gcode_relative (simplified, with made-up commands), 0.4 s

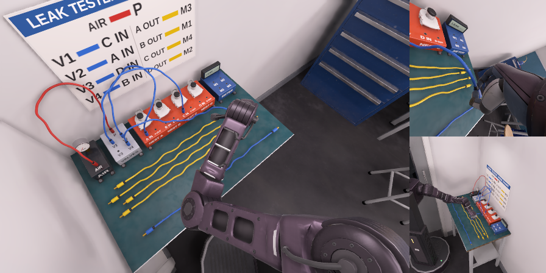R 82 -563 954, -21 2 -98, -35 -94 6, 2, tips 15 28 91, 15 48 92, 5 37 55, -8 33 50, -17 31 46. Base. Camera 270 -212 1525, -7 -44 -89, -100 8 4

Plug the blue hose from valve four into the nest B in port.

G91 G1 X48.6 Y-6.6 Z51.7 A-4.5 B-12.9 C-7.5 S0.0
